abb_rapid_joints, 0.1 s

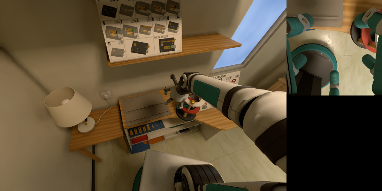R joints -13 -13 132 -1 38 127, 477 95 299, 38 8 -92, -35 -91 -23, 98, tips 0 -57 147, 54 -18 147, 34 46 147, -33 46 147, -54 -18 147. Torso joints 674. Camera 16 203 817, 64 13 -75, 20 -98 0
MoveAbsJ [-12.8,-13.2,132.3,-0.6,37.8,126.7], vmax, fine, tool0;
g_MoveTo 98.3;
Set_thumb [0.0,-57.2,146.8];
Set_index [54.4,-17.8,146.8];
Set_middle [33.6,46.2,146.7];
Set_ring [-33.3,46.4,146.8];
Set_little [-53.7,-17.5,146.5];
Set_torso [673.5];

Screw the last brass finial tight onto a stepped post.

MoveAbsJ [-14.0,-14.4,133.4,0.0,38.1,126.4], vmax, fine, tool0;
g_MoveTo 100.7;
Set_thumb [0.0,-57.4,146.9];
Set_index [55.7,-18.4,146.8];
Set_middle [34.6,47.4,146.6];
Set_ring [-34.3,47.4,146.8];
Set_little [-55.0,-17.9,146.5];
